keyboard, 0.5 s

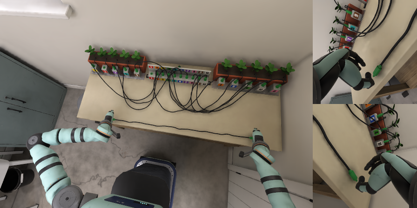R 438 902 57, 37 93 -2, 15 -3 99, 10, tips 14 23 91, 14 56 92, 5 37 63. L -375 902 178, -37 92 9, -15 3 -99, 11, tips 14 -23 91, 15 -56 91, 6 -37 62. Base. Camera 940, -10 96 28, 99 10 0

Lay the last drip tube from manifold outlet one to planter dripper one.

R> f34 w1 x1 L> d1 f33
